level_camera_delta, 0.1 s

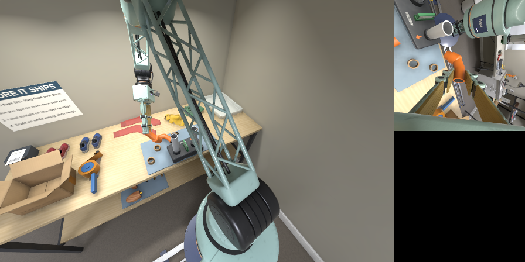R -291 552 537, 6 73 -69, 1 -69 -73, 36. Base. Camera 856, 0 73 69, 100 0 0

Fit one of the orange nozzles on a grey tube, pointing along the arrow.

R528480514485510512490 B500500500
